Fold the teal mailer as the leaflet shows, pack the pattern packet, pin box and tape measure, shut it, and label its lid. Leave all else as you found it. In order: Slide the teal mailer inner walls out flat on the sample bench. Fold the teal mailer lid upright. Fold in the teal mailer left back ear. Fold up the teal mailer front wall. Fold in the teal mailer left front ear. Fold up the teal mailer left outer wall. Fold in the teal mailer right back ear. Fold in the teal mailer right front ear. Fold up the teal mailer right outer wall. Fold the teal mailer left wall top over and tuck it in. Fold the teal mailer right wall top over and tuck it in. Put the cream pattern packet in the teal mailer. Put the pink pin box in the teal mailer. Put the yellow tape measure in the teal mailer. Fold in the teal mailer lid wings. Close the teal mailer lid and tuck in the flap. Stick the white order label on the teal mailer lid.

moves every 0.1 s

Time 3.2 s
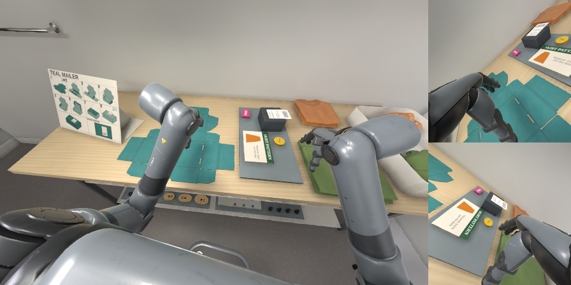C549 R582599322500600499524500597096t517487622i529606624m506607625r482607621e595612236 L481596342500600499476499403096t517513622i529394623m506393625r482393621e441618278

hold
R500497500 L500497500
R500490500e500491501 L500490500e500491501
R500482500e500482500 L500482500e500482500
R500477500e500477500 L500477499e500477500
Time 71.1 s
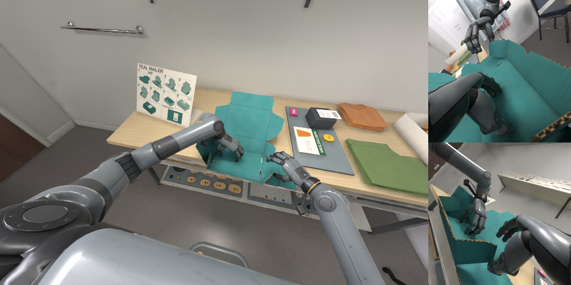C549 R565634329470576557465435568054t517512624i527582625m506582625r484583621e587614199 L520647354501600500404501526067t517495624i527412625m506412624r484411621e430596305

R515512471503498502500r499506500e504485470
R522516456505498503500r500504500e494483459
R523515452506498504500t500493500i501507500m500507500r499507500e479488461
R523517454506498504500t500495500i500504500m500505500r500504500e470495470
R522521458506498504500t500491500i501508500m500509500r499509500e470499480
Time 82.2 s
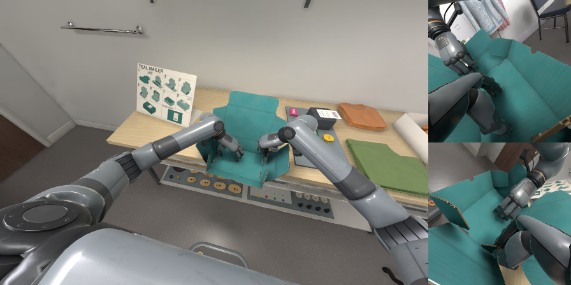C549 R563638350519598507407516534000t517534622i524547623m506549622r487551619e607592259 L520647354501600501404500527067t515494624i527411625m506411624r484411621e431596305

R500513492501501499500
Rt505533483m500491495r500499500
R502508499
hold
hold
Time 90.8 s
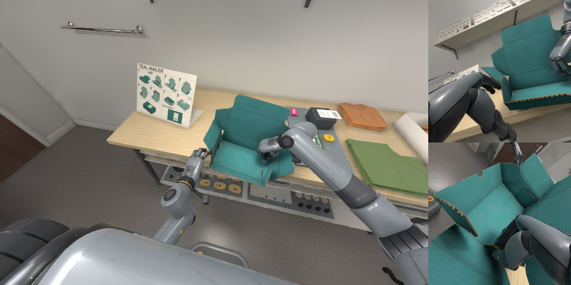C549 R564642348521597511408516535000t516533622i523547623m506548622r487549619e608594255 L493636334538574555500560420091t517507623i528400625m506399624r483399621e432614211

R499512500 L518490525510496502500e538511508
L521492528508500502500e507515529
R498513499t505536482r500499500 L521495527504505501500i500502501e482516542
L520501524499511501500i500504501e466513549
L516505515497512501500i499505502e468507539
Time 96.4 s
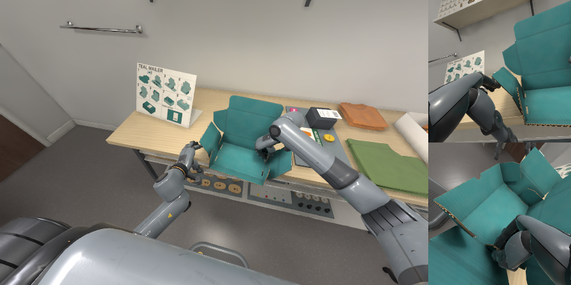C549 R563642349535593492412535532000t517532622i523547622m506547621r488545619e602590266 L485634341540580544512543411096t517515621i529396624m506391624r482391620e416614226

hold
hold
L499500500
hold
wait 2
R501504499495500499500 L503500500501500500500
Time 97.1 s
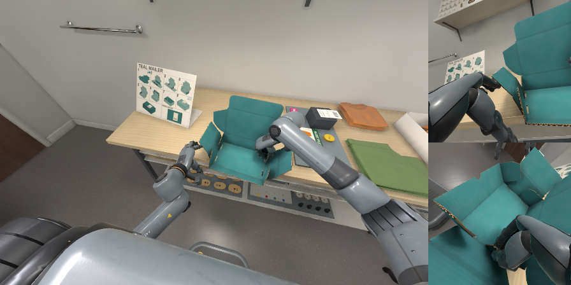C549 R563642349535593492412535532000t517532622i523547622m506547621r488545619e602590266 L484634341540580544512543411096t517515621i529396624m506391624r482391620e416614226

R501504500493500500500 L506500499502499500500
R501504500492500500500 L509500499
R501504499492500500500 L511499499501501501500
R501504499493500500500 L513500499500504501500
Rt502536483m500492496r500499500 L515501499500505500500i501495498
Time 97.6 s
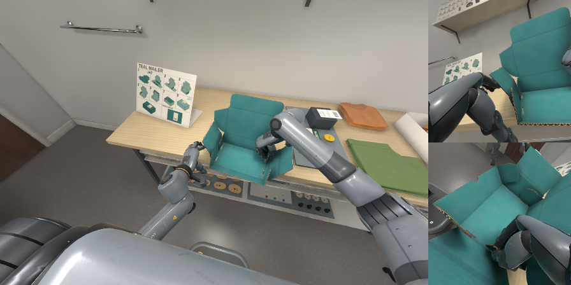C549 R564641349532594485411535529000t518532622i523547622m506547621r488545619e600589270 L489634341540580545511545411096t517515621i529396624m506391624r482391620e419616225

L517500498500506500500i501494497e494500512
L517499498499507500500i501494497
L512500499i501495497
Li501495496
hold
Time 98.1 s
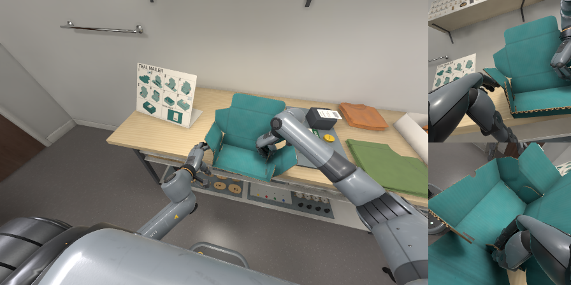C549 R564641349531594484411535530000t517532622i523546622m506547621r488544619e601588270 L495634340544579542505544411096t517515621i529392622m506391624r482391620e418616229

Li501495496
L501499500501500501500
R499507497 L493498496501494501500
R499506498495499498500 L485497491501487501500i500498500
R500505499494500499500 L481496488501483501500i500499501
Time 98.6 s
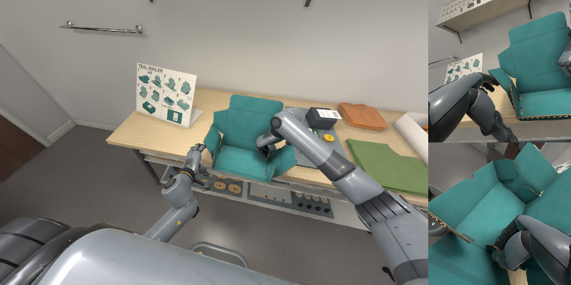C549 R564641349531593482411535529000t517532622i523546622m506547621r488544619e600588271 L490633337538579548516545412096t517515621i530388620m506391624r482391620e422616222

R501503500494500499500 L481497489502484501500
R501503501493499499500 L488498495501490501500i500502502
R500503501493499500500 L495500499i500503502
L499501501
L500501501500500500500i500503501
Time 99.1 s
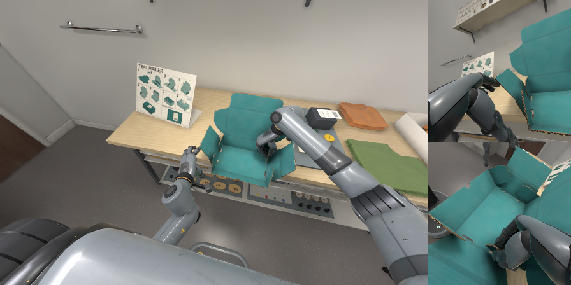C549 R564640350529593477410535527000t517532622i523546622m506547621r488545619e598587274 L486633335531579553526546415096t517515621i529390622m506391624r482391620e430615213

hold
hold
L509500499501504500500
L518499498501508500500
L521499499501509500500
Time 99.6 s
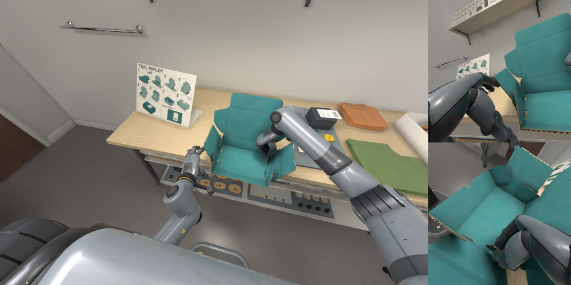C549 R564640350529593477410535527000t517532622i523546622m506547621r488545619e598587274 L491632334534578552520548414096t517515621i529392622m506391624r482391620e429615214

Rt502536483m500492495 L519500499500508500500e491503513
L517502499499508500500
L515503499499508500500
R499506497501500497500 L510502499
R499508495504500496500 L504501500
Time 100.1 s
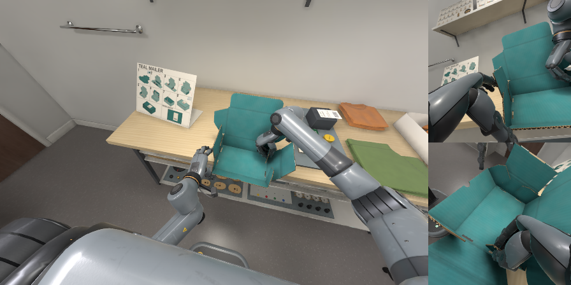C549 R564641350531593479411536528000t517532622i523546622m506547621r488545619e598587273 L498633333540579547510547412096t517515621i529392622m506391624r482391620e426616220

R499509494505499496500
R499509494506499496500
R498509494506499496500
R498509494505499497500
R499508495502500498500
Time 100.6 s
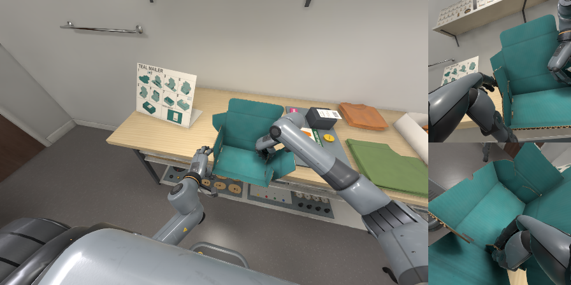C549 R563642348534594493412535533000t517532622i523546622m506547621r488545619e603590266 L498633333540579547510547412096t517515621i529391622m506391624r482391620e426616220

R499506497499500498500
hold
hold
R500507497 L503499510499500500500
R500508497 L505498520498499500500
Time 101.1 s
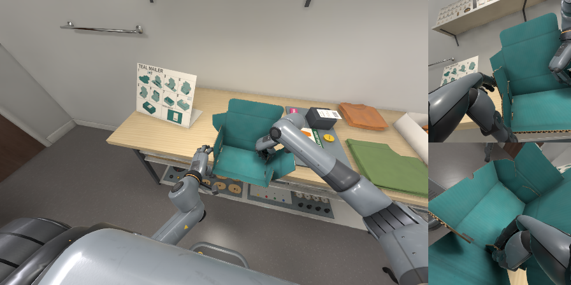C549 R563643348534594493412535533000t517532622i523546622m506547621r488545619e603591265 L499633336540579546511546412096t517515621i529392622m506391624r482391620e426617222

R499508498 L507497524498498500500
L507497523498498500500
L507498519499498500500
L507499516500498500500
L507501513501498501500t501499501
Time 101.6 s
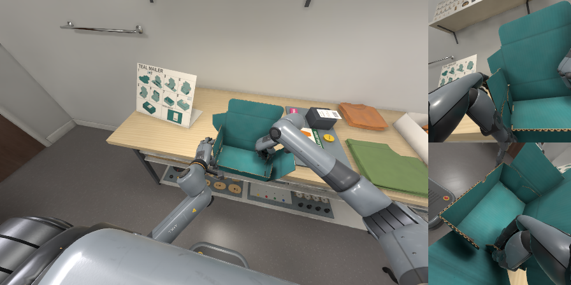C549 R563643348535594494412535533000t517532622i523546622m506547621r488545619e603591265 L502632346539580546514544411096t516516620i529392622m506391624r482391620e431622233

Rt502535483m500491494 L507501511
L505501507501499500500
L502501503t502496501
hold
Lt502496501
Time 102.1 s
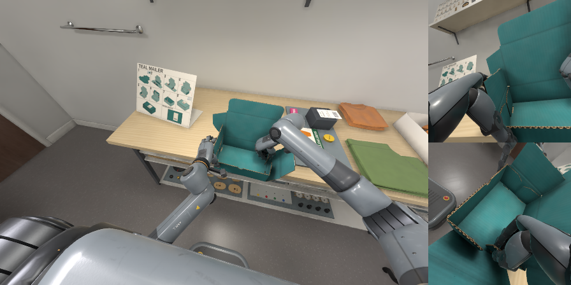C549 R563643348535594493412535533000t517532622i523546622m506547621r488545619e603591265 L503632348538580547515545412096t516516620i529391622m506391624r482391620e434623235

L502500501501501501500e496500504
L506499502502506505500
L511499502502512510500t502497502
L514499502503515512500
L514500502503515512500
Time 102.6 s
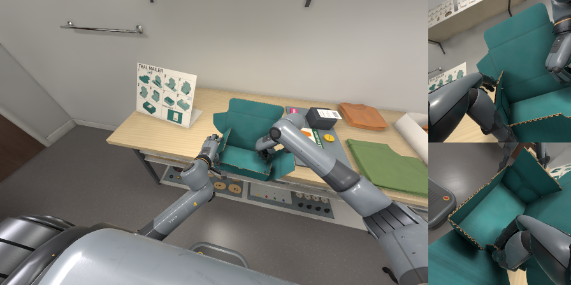C549 R563643348535594493412535533000t517532622i523546622m506547621r488545619e603591265 L506631348534583545497549413096t517516621i529392622m506391624r482391620e428622243

L514501501501515512500t502496501
L514503501499515513500
L513505501497515513500
L512507501496514513500t502495502
L509509501494514513500t502495502
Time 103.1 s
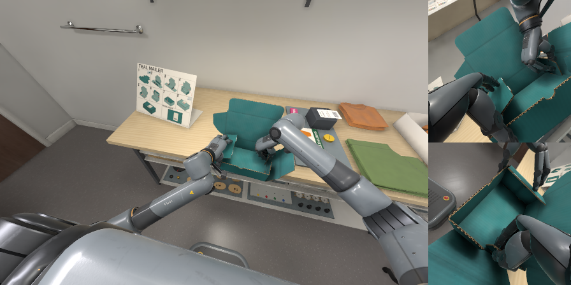C549 R563643348535594493412535533000t517532622i523546622m506547621r488545619e603591265 L512633348525590535464542417096t517516620i529391622m506391624r482391620e419618260

L505511502492514512500t502494502i500502501
L501512502492514511500
L496513501494515508500
L491512500496518505500t498497501
L488511499497520503500t497500500r500502501
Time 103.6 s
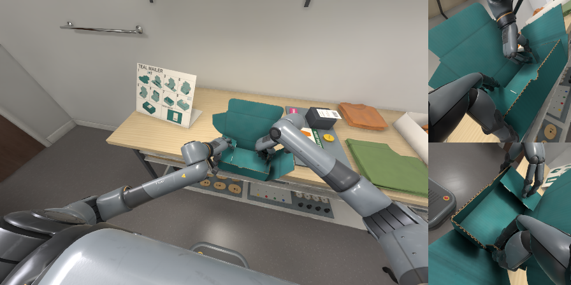C549 R563643348535594494412535533000t517532622i523546622m506547621r488545619e603591265 L510638348517597520434526430096t520512622i529393623m506389623r482388619e410609275

L488511499497520502500t497501500m500503501r500503501
L489510499496518502500t497502499i500503501m500504501r501506502
L492509500497516502500t499494501i500504501r501511502
L495508501497515501500t500476504i499514504m500509501r501512503
L497508501497514501500t501461503i499520504m500512501r501510503
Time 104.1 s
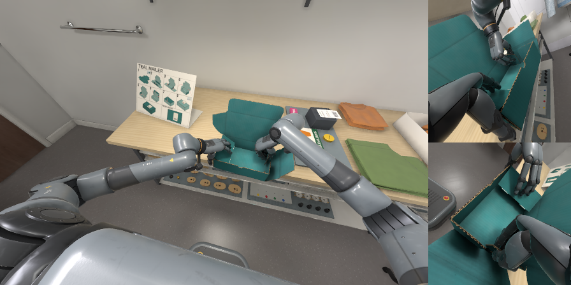C549 R563643348535594494412535533000t517532622i523546622m506547621r488545619e603591265 L507640348520597513415524453084t517499624i528402626m506396624r482391619e400594284

L497508502498513501500t501467503i499519503m500515501r500502501
L498507501498512500500t501484500i499512500r500501501
L500506502498512500500m500509500r501510503
L500505503498512500500t502492499i500504499m500507500r501507502
L500505503499512500500t502489498i500505499m500508500
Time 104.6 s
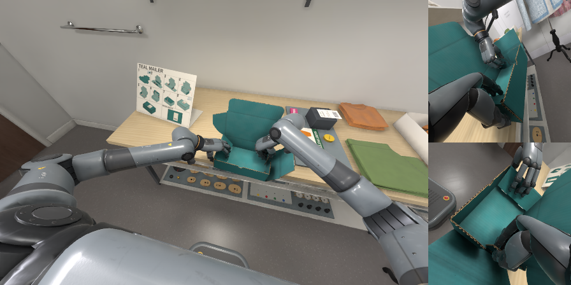C549 R563643348535594493412535533000t517532622i523546622m506547621r488545619e603591265 L506641349522597507406523473053t517483626i527418627m506408625r482398622e399582293

L499505503499512500500t502487497i500507498m500507499
L499505503499513500500t501486496i500508498m500509499r500502500
L500503504500513501500t502474491i499520495m500520497r500502500
L502502505500513502500t501482495i499514498m500513499
L504500506500513503500t500497500i500500501m500499500r500499500
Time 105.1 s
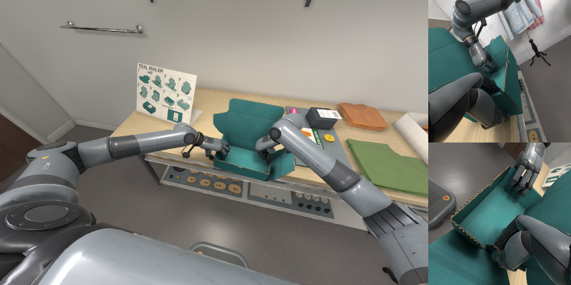C549 R563643348535594493412535533000t517532622i523546622m506547621r488544619e603591265 L506643350522598502403522494028t518473622i525433623m506425623r483401622e402578299

L505499506500514503500t500503502i501492502m500491501r500502500
L505500507500514503500m500491501
L503501507500514504500t499503500i500502500m500503501r500500499
L501501506500513505500i500502499m500512500r500505499
L501501506500512505500t499488497i499507498m500502499r501510500
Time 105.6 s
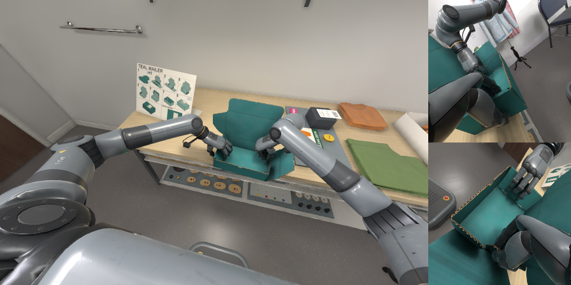C549 R563643348535594493412535533000t517532622i523546622m506547621r488544619e603591265 L507643352514599497403515521037t518478624i526425625m506423625r483404621e410579306

L501501505501509506500t501473492i499515496m500502498r501515500
L500501505502505507500t504461484i498522494m500505498r501516500
L502499504502502508500t504463483i498522494m500508499r501515500
L504498502502500509500t504465484i498520494m500508499r501512500
Rt501535484r500498499 L504498502503499510500i498523493m500505499r501509500
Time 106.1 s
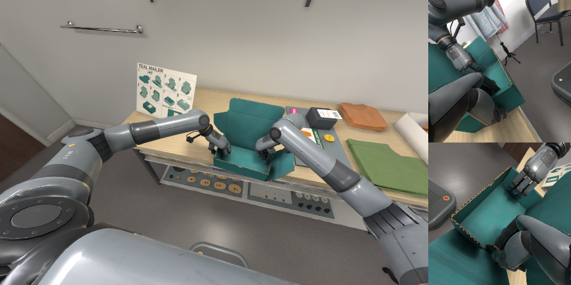C549 R563643348535594493412535533000t517532622i523546622m506547621r488544619e603591265 L506643354500600499404500528020t517467622i525432624m506429623r485427621e416577310

L503498501504499510500t505464482i498525492m500505499r501506500e506489508
L502499501504499510500t505462481i498525492m500506499r501508498
L502499502503499510500t505461480
L501499502503500511500
L500500502503500511500t506460478i498522492m500504499r500504499
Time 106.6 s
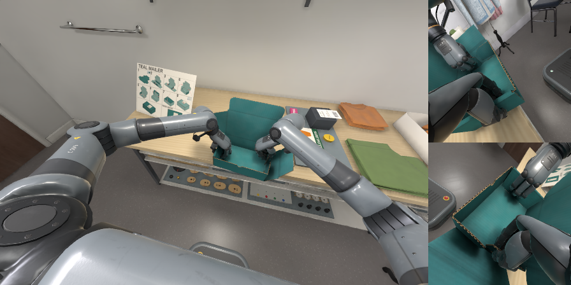C549 R563643348534594493412535533000t517532622i523546622m506547621r488544619e603591265 L506642354483598504405483526019t516469623i525435623m506431622r485432620e419573313

L500500502
L499501502501499504500
hold
L500500501t507460479i498519494
R500507498 L501499500501501502500
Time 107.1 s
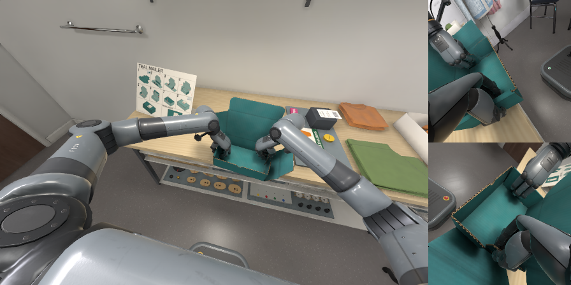C549 R563643348534594493412535533000t517532622i523546622m506547621r488544619e603591265 L506643355479598505405479525012t516465622i525438622m506434622r486433620e420572314

hold
Lt506466481r500503500
Lt506467482i498521492m500504499r500503500
Lr500504499
L504498501499500497500t506467481r500504499
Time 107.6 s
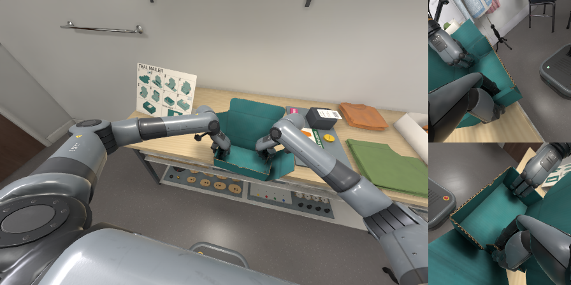C549 R564643348535594493412535534000t517532622i523546622m506546620r488543618e603591265 L505643355478597505406478525005t517460622i525440623m506437621r486436620e420572314

L503498501497500490500t506466480r500504499
L501497501496501485500
L501497501496501484500
L502498501496500484500
L502498501496500483500
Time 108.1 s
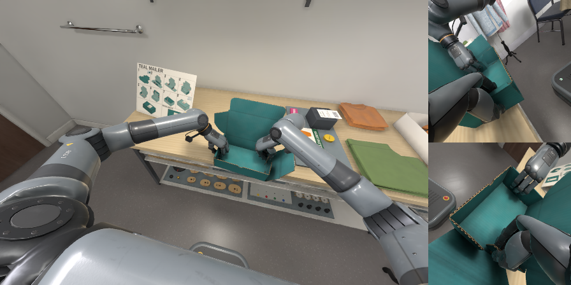C549 R564643348535594493412535534000t517532622i523546622m506546620r488543618e603591265 L505643354504600498403504526004t517459621i525440624m506437621r486436620e415576310

L502497502496500483500
L502497502496500483500t507468481m500503499r500505498
L502497501496500483500
L503497501496499483500t506469483i498522490r500507498
L504497501498499490500
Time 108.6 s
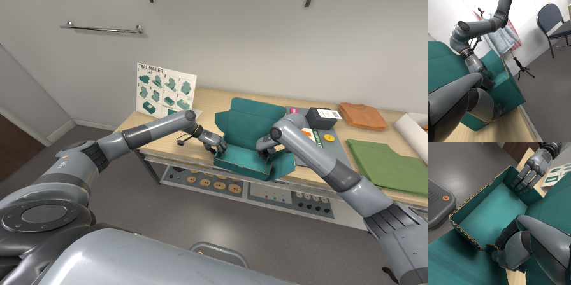C549 R564643348534594493412534534000t517531622i523546622m506546620r488543618e603591265 L505642354531595491408532524004t517458621i525439624m506435622r486434621e412583304

L506498501501500504500e501492505
L507497500504500513500e503482512
L508498500505500516500
L508499499505500517500
L508499500505500518500
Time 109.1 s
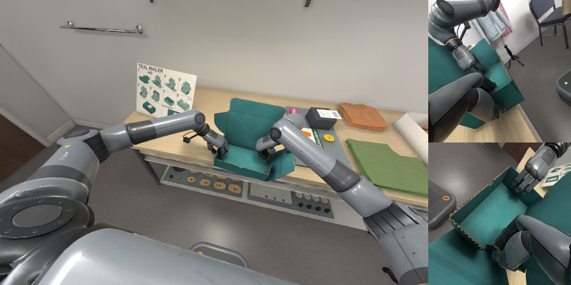C549 R564643348535594493412535534000t517532622i523546622m506546620r488543618e603591265 L505643355508600497404509526004t517459621i525440624m506437622r486436621e414577309

L507500500505500517500
L507502500505500516500
L506504500505500516500
L506506500504500516500
L505507500504500516500t507466481i498520491
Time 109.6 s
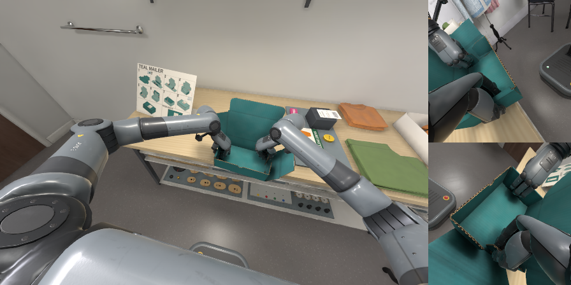C549 R564643348535594493412535534000t517532622i523546622m506546620r488543618e603591265 L506643355478597506406477525004t517461622i525441623m506438621r486438619e421572315

L504508500504500517500
L503509500503500513500
L502508501502500507500i499518492m500501500r500502500
Lt506463479i498519492
hold
